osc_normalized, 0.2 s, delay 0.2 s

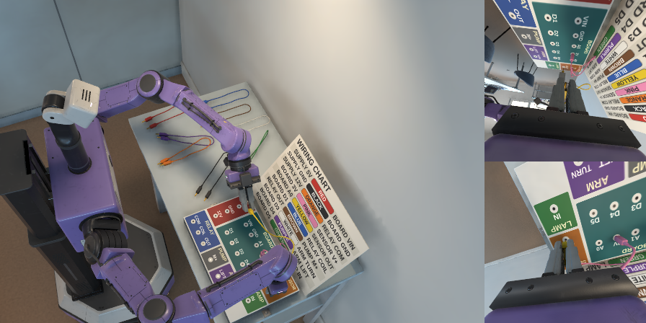R 501 -468 84, -2 0 -100, 3 100 0, 10. L 502 -242 194, 0 -71 -71, 100 0 0, 10. Base. Camera 206 -811 1454, 22 49 -84, 95 -32 6

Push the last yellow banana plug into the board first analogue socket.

[0.001, -0.001, -0.031, 0.000, 0.000, 0.000, 0.99, 0.000, 0.000, 0.000, 0.000, 0.000, 0.000, 0.99, 0.000, 0.000, 0.000]
